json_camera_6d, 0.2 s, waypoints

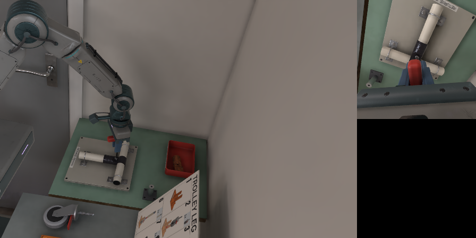R -222 98 1268, -19 74 65, -39 -66 64, 17. Base. Camera 1041, 19 -74 -65
{"arm": {"position": [-0.222, 0.098, 1.268], "rotation": [-0.898, 0.132, -0.419, -0.394, -0.663, 0.636], "gripper": 0.017}, "base": [0.000, 0.000, 0.000]}

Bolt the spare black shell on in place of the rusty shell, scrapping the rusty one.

{"arm": {"position": [-0.223, 0.102, 1.272], "rotation": [-0.902, 0.124, -0.414, -0.386, -0.661, 0.643], "gripper": 0.000}, "base": [0.000, 0.000, 0.000]}
